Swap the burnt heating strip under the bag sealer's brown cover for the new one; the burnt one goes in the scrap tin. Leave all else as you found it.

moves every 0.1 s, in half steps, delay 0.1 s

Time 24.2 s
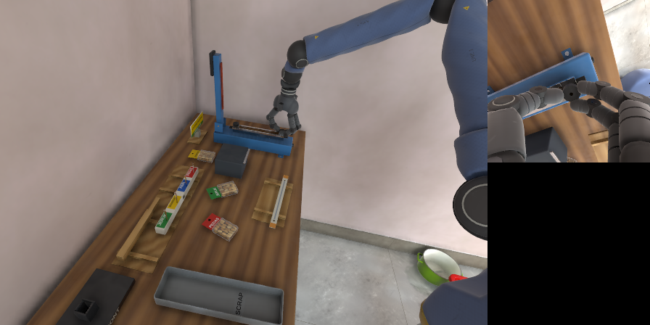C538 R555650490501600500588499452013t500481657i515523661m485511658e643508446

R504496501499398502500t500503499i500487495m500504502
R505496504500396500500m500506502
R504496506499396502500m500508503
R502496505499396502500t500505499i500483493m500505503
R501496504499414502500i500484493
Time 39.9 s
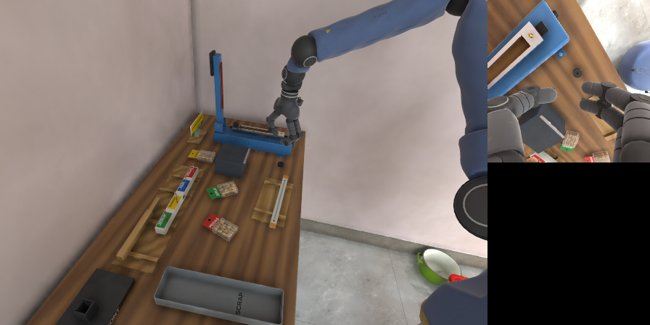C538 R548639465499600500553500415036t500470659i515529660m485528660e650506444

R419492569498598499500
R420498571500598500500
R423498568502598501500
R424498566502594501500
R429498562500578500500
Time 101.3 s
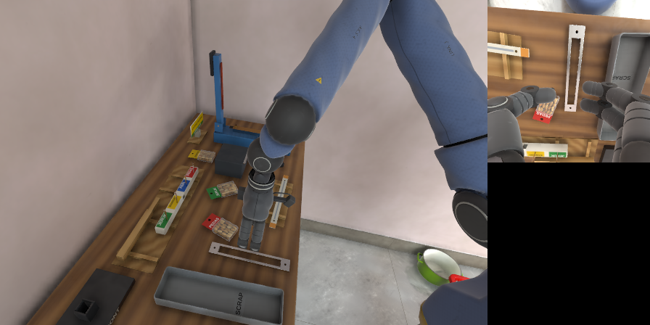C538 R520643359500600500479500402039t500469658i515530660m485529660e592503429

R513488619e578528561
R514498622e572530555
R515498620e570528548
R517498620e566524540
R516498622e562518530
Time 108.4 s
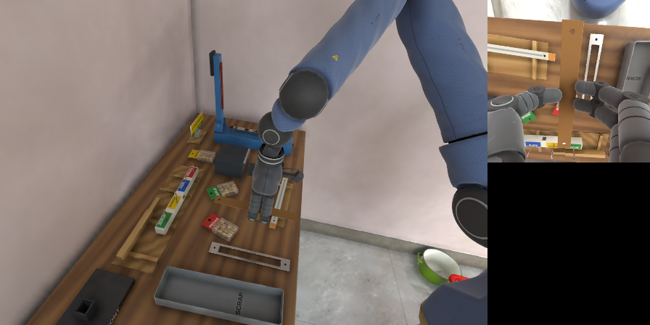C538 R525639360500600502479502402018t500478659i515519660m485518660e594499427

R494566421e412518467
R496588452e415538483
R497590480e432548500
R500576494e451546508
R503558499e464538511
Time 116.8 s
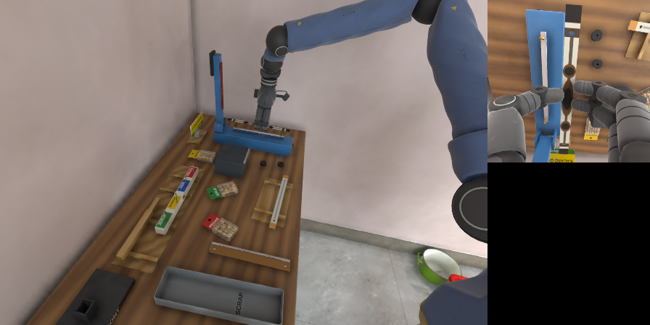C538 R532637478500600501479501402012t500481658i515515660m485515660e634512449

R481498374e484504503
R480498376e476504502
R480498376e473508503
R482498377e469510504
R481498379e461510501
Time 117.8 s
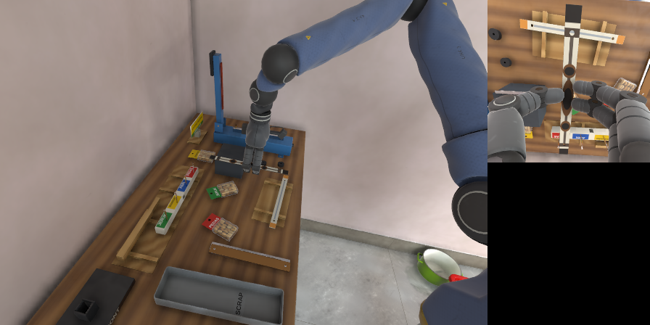C538 R520637407500600502480502402012t500481658i515515660m485515660e614510444

R481496374496498501500e430490469
R482496377
R482496377497498501500
R480498376498496499500
R480498376
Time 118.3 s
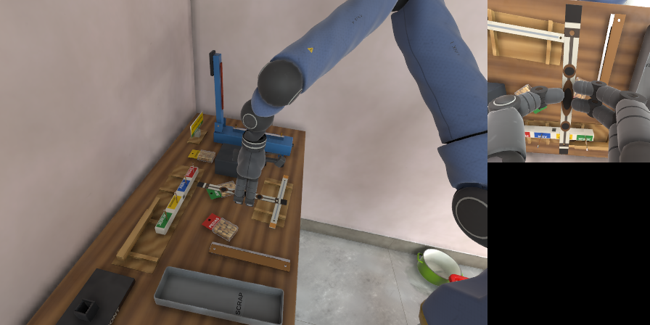C538 R515637376500600502481502402012t500481658i515515660m485515660e597504433

R478496376496498501500
R479496378
R481496379497498501500
R482496383e424518456
R482496394496498501500e420554491
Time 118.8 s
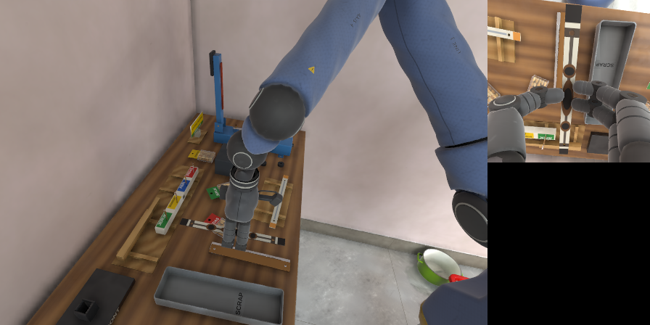C538 R509637339500600502484502401011t500481658i515515660m485515660e572498409

R485498416e427562502
R491498435e438556502
R495498454e457544502
R497496471e476530502
R501496485e488518504
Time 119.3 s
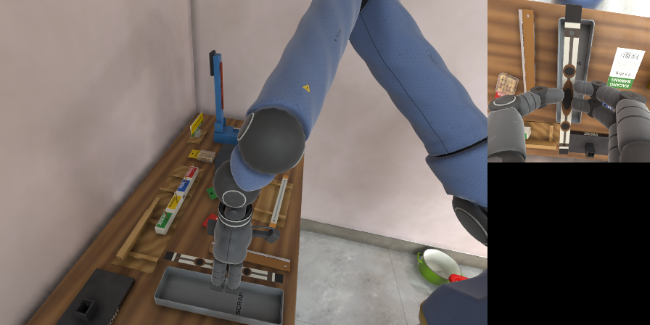C538 R505637321500600501484501401011t500481658i515515660m485515660e557509408

hold
hold
hold
R502508501498500493500
R501522503496500486500
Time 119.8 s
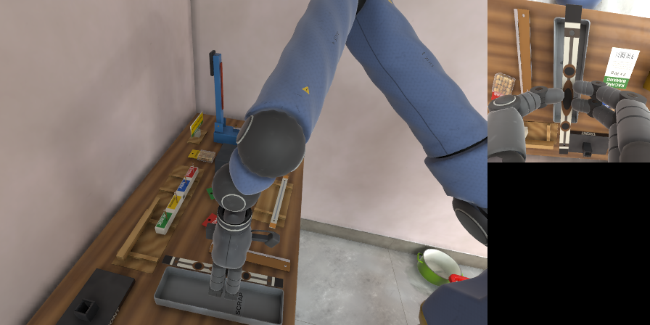C538 R505638320501600500484500401011t500481658i515515660m485515660e556510408

R497544501497500480500
R498558499497500478500
R500560500498500482500
R502552501497500490500
R503544499499500497500e474536501
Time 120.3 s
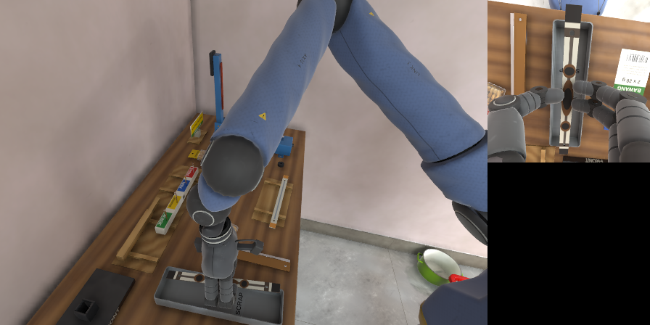C538 R505652320518598497484500401011t500481658i515515660m485515660e547519405

R503540499
R503534499
R503526499
R503518499
R503510499
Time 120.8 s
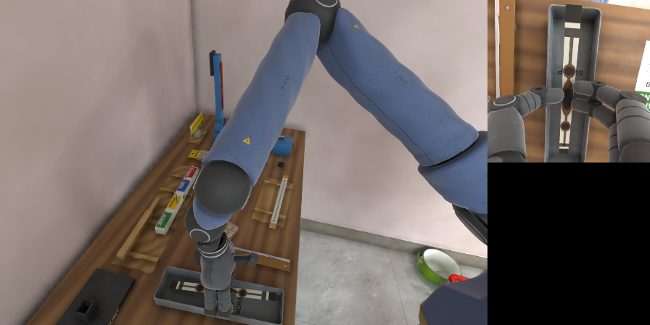C538 R505662321519598497484500401011t500481658i515515660m485515660e543524404

hold
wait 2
Rt500501500i500499500m500499500
R501496498t500501500i500499500m500499500
R501494498t500498500i500502500m500502500
Rt500497500i500503500m500503500
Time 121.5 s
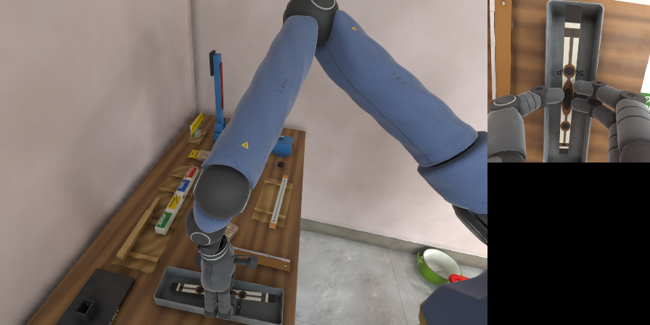C538 R505663321519598497484500401012t500481659i515515660m485515660e543524404

R503494499t500495500i500505500m500505500
R503494499t500494500i500508500m500508500
R503490499
R503484499
R503474497
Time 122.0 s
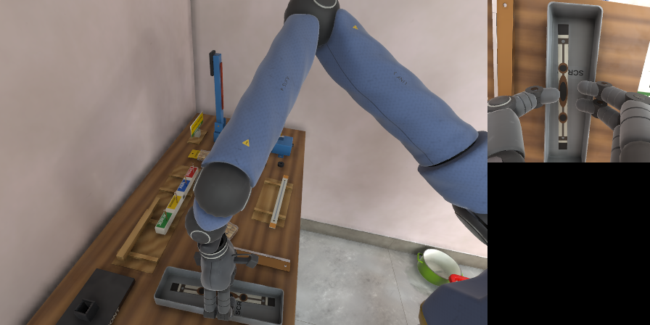C538 R505661321518598497484500401027t500474658i515524660m485524660e543523405

R504464499
R510452514
R518446534
R536458568500498500500e556498564
R550476598500492500500e570514590
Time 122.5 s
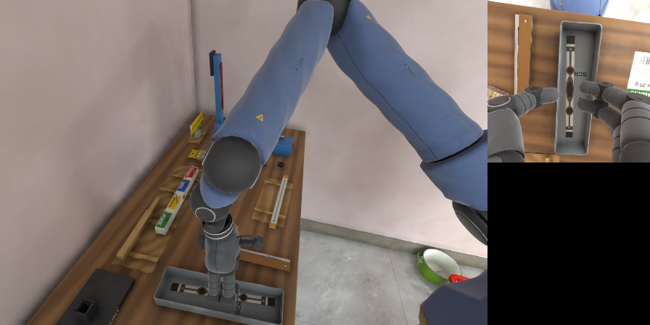C538 R509650329518598497485500401028t500474659i515525660m485524660e554519414

R558490612497476503500
R558496612495458507500
R557498605495442509500
R553498597495434509500
R545498588497434509500e582548575
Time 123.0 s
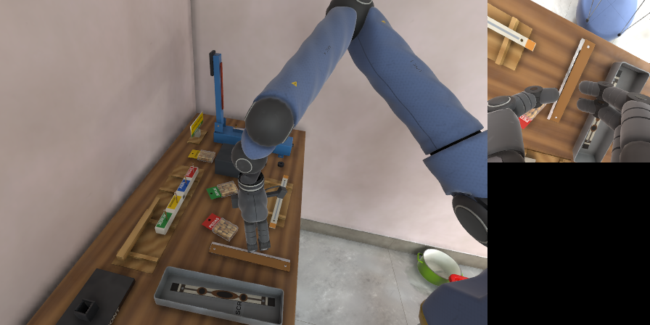C538 R523649356513599496520494402028t500474659i515524660m485524660e574525436

R539498575499438508500e569554564
R537498568501442509500
R533498563502448507500
R528498548501460504500
R519496536501472503500
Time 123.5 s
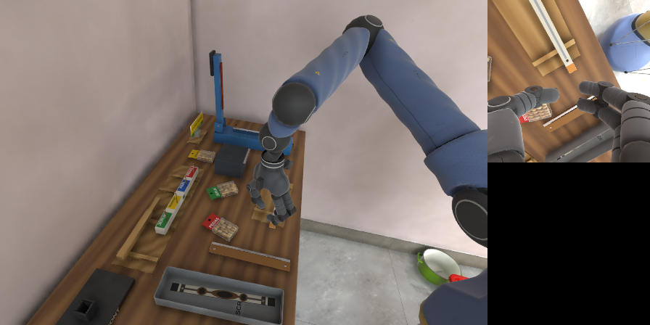C538 R533649377506600498570494429028t500474659i515524660m485524660e599544458

R517496531503476503500
R517498529503476503500e531526519
R519498530501476503500e539514516
R519496530501478503500e542506513
R518496532501478503500e542508513
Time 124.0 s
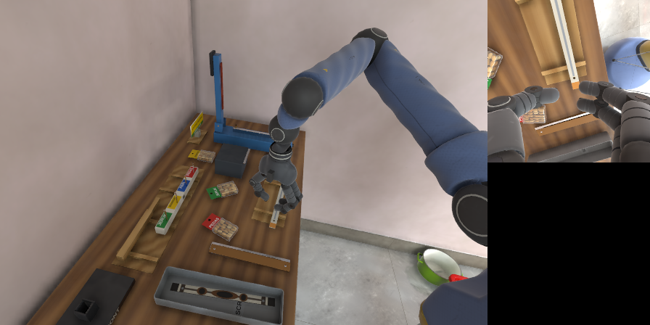C538 R537649385504600498584496446028t500474659i515524660m485524660e607550462

R517496531501480503500e543502511
R517498531501484503500e544494507
R518498532503484503500e548480502
R520498533501484503500e552468497
R520498533501486503500e554456491
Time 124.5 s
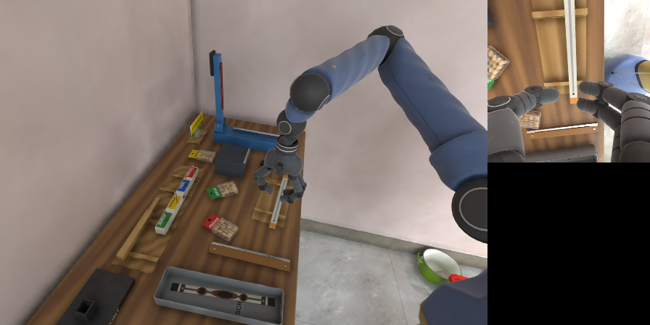C538 R542649395501600499593499463028t500474659i515524660m485524660e622545464

R518496532501486503500e553448487
R523502544501486503500e560454487
R533516563501490503500e573468492
R533528558e560474491
R521536537500498500500e522468485
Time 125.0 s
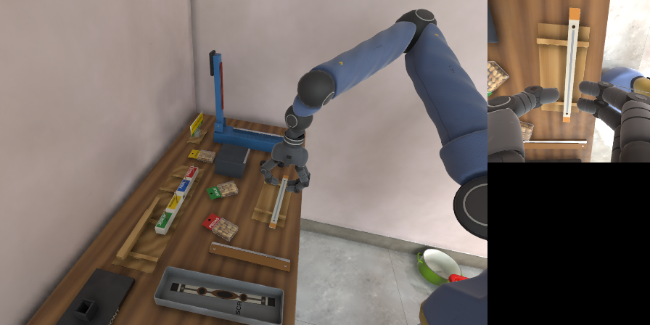C538 R549653409499600500596500472028t500474659i515524660m485524660e638534461

R507536515e498476489
R503530503e492494497
R503520499e494510504
R503512499
hold
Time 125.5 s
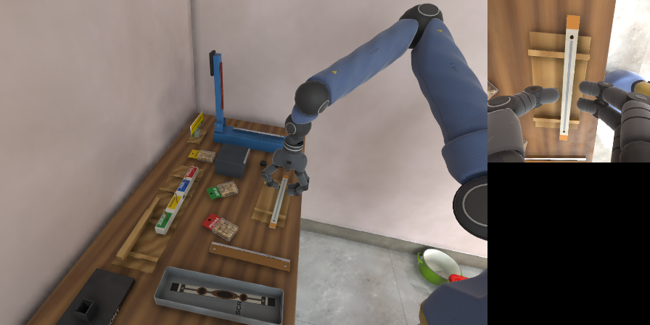C538 R550661411500600500596500473028t500474659i515524660m485524660e637532460

R501498498
hold
R501498496
hold
R501502498500502500500
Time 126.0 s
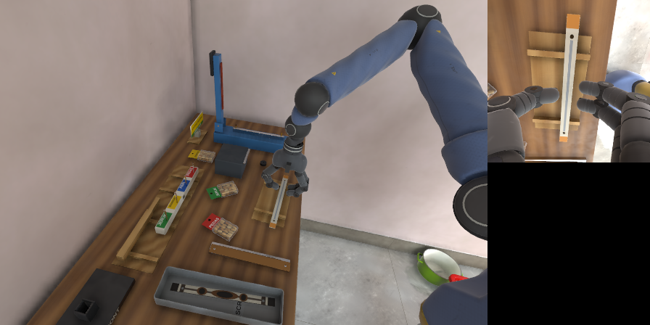C538 R550661411500600500596500473028t500474659i515524660m485524660e637532460

R501510498502504501500
R501518498
R501520498
R501516498
R501512496
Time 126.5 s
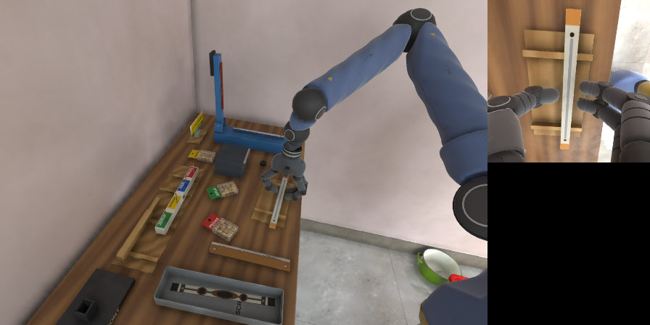C538 R549666411500600500596500471028t500474659i515524660m485524660e634535462

R503508497
R503504499
R503502499
hold
hold
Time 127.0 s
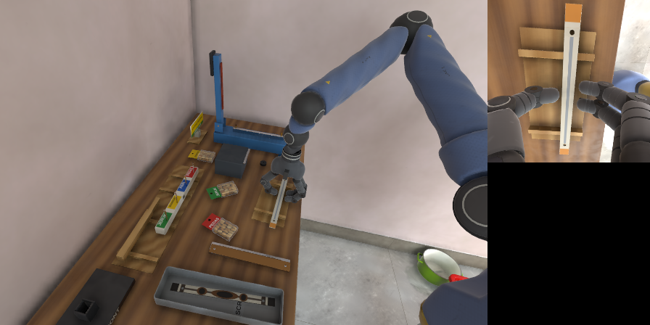C538 R549668411500600500596500471028t500474659i515524660m485524660e633536462

hold
Rt500507500i500495500m500495500
hold
Ri500495500m500495500
Rt500503500i500495500m500495500
Rt500502500i500495500m500495500
Rt500502500i500495500m500495500
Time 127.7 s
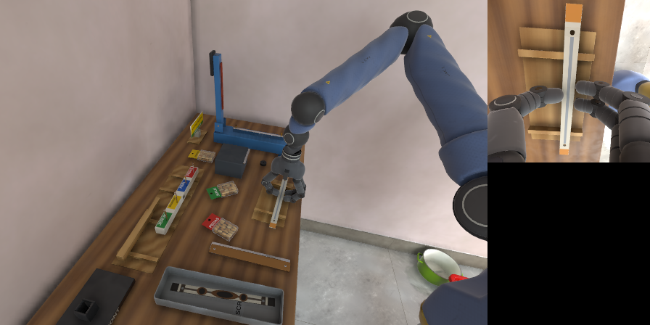C538 R549668411500600500596500471014t500481659i515518660m485518660e634536462

Rt500499500i500499500m500499500
Rt500500499i500499499m500499499
Rt500502498i500499498m500499498
Ri500499499m500499499
R501496498t500503499i500498500m500498500
R501492498i500498500m500498500
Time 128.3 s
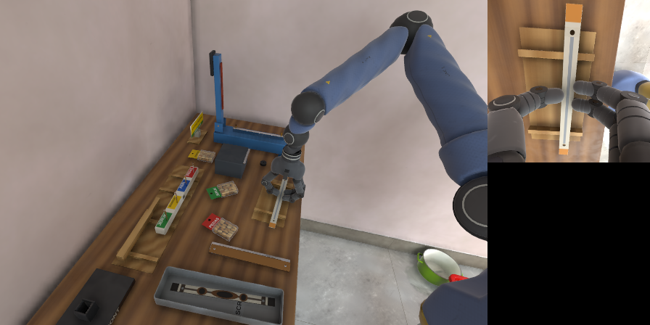C538 R549668411500600500596500471012t500481658i515516659m485516659e633536462

R503488499
R503482499t500503499i500497499m500497499
R503474499
R501468498
R501456496
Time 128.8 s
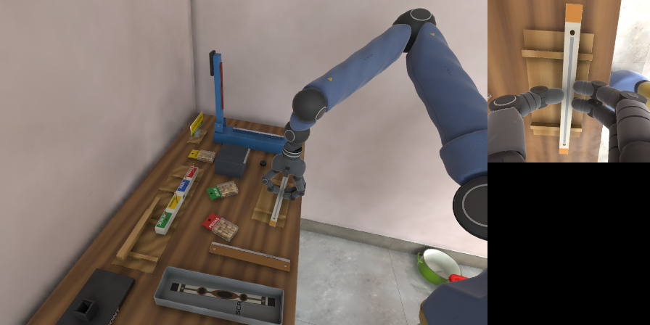C538 R549664411500600501596500471011t500481658i515515660m485515660e636533461

R501442498
R501424503500510500500
R500406513498526499500
R495408539498548499500
R487430572500568500500
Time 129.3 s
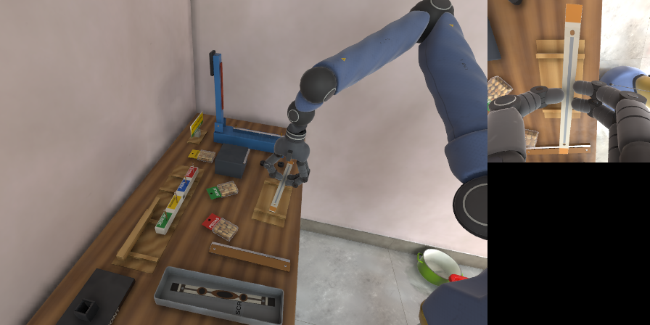C538 R549645414500600500591501458011t500481659i515515660m485515660e645523456

R483460598500582500500
R479484609500590500500
R480496612500592500500e496486492
R480498612500592500500e488474485
R481496610502586501500
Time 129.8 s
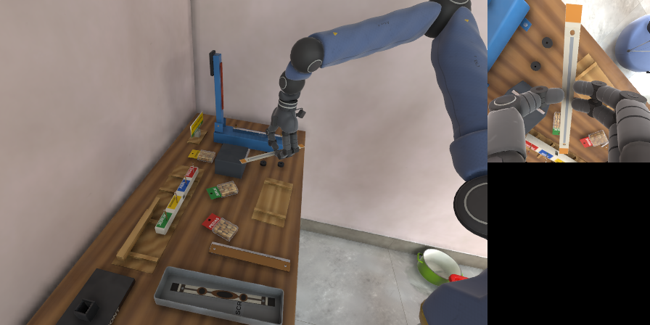C538 R543638442500600499531499405011t500481659i515515660m485515660e648519453

R479498614502582501500
R479500615502560501500
R479498614503528499500
R483502604504508499500
R484510594
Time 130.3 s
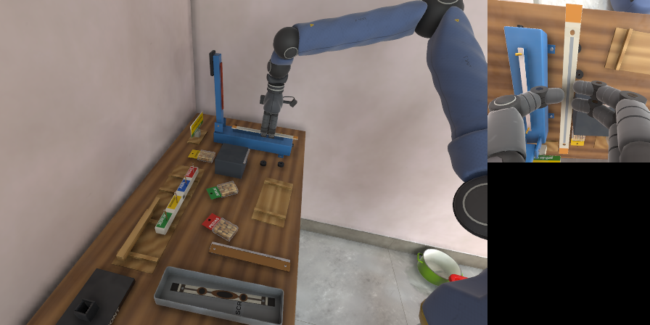C538 R537637470501600499479499402011t500481659i515515660m485515660e643522455

R486518576
R490530552
R496534528502498501500
R500526513
R502512501
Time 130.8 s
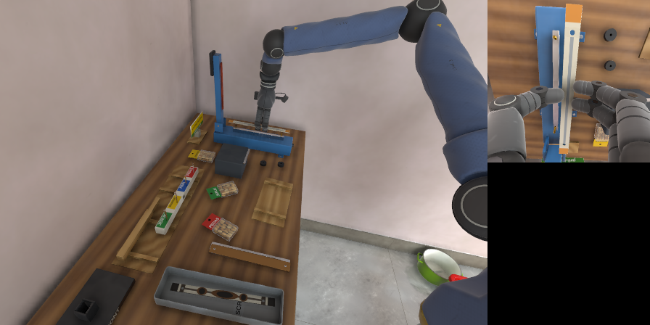C538 R533645489501600499478500402011t500481659i515515660m485515660e635527458

hold
hold
hold
hold
R502498511
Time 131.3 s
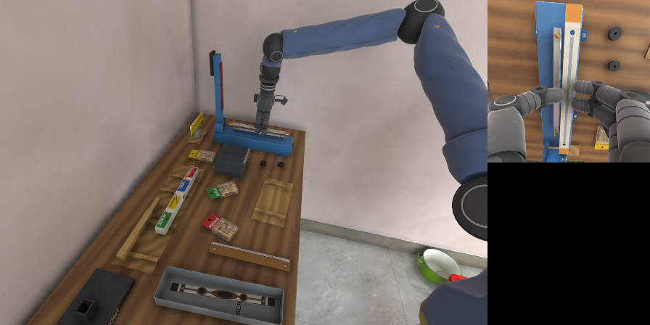C538 R533646489501600500479500402011t500481659i515515660m485515660e635528458

R505498523
R507500524500498500500
R507504522
R505508510502498501500
R504508501
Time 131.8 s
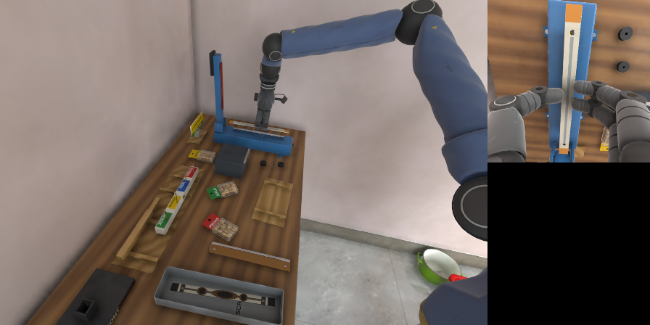C538 R534648495501600500480500402011t500481659i515515660m485515660e634528458

R503502499
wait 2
R501498498
R501500498500502500500
R503502497
R503504497
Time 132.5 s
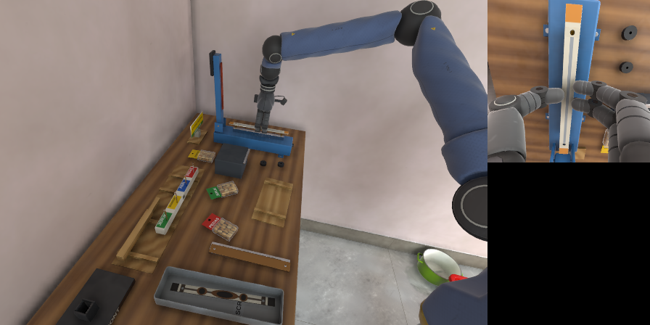C538 R534649495501600501479501402011t500481659i515515660m485515660e634529459

R503504499
R503506499
R503506499
R503506499
R503506499
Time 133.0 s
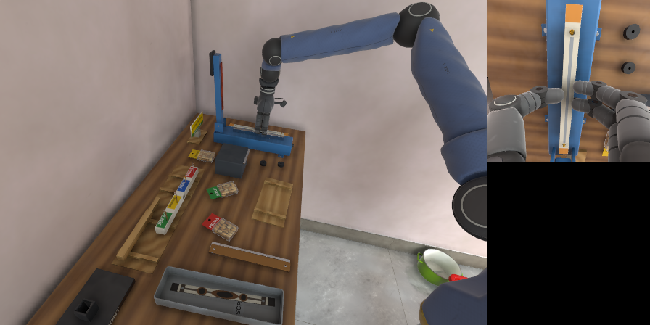C538 R534652495501600501479501402011t500481659i515515660m485515660e634531460

R501506498
R501506498
R503508497
R503508497
R503496499
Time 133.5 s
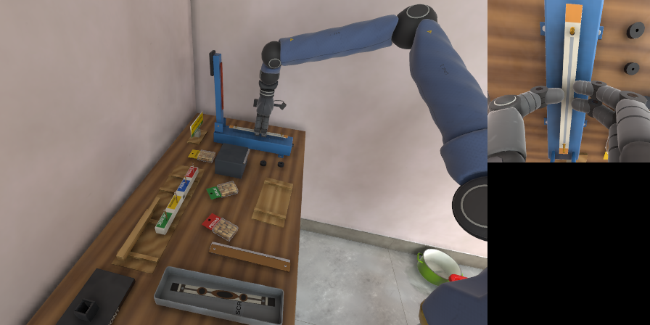C538 R534654495501600501479501402011t500481658i515515660m485515660e634532460

hold
hold
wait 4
Rt500501499i500499499m500499499
R501494498t500499500i500501500m500501500
Rt500498500i500502500m500502500
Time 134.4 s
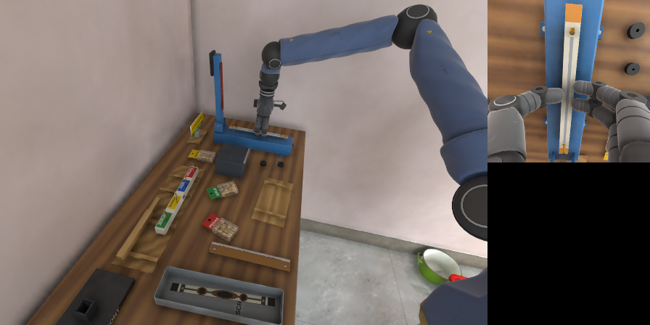C538 R534654495501600501479501402012t500481659i515515660m485515660e634532460

R503494499t500497500i500503500m500503500
R503494497t500495500i500506500m500506500
R503494497t500494500i500508500m500508500
R503490499i500506500
R503484499t500498500
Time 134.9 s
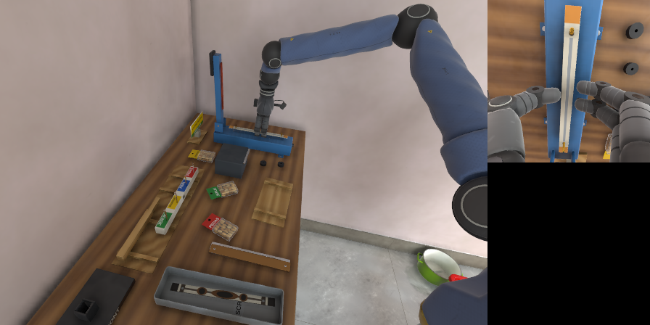C538 R534654495501600501479501402025t500475659i515522660m485522660e634531460

R503474499
R502464494
R501454479
R499452455
R496464420
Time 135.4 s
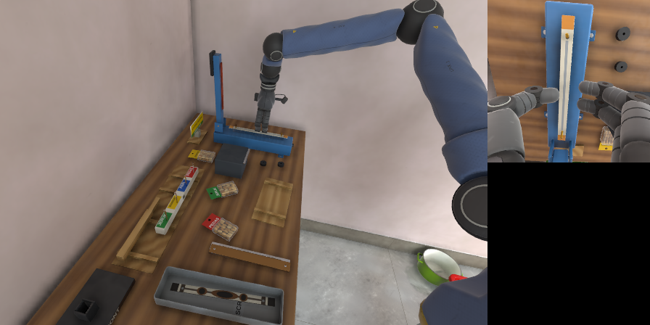C538 R534644490500600501479501402028t500474659i515524660m485525660e636526457

R494482392
R493492377e500490494
R491496374e489472483
R492496372e485480488
R492496372e485502501
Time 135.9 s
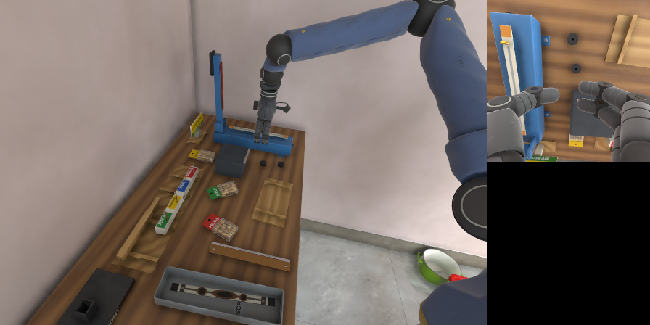C538 R532642461501600502479502402028t500474659i515524660m485525660e637521455

R491500374e480514508
R491500374e474516508
R492498372e468516508
R492498372e460514505
R492498372
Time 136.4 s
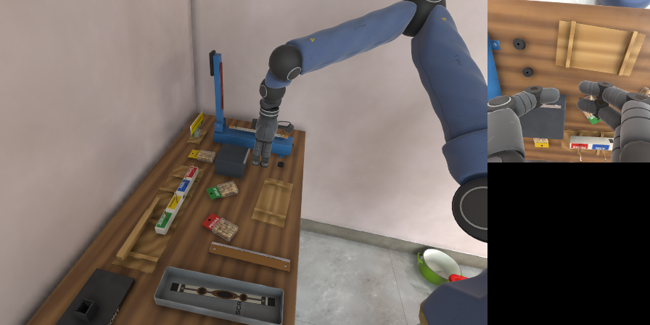C538 R529642423500600502479502402028t500474659i515524660m485525660e628522454

R491498374497500501500
R491498376
R492498378496500501500
R493498377e433484474
R493498377e429472462
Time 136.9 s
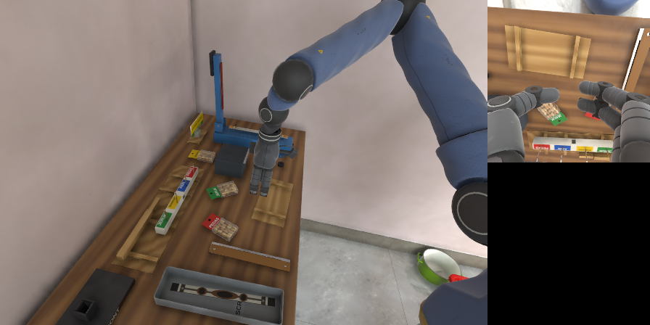C538 R527642389500600502479502402028t500474659i515524660m485525660e610519449

R493498377
R491498374
R492508378
R492524383
R493548413
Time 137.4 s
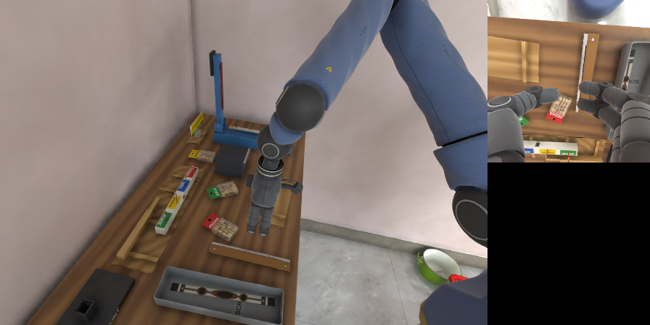C538 R524645356500600502479502402028t500474659i515524660m485525660e586507430

R496570446
R500570475e447550507
R501554492e465554522
R501538498
R501528498
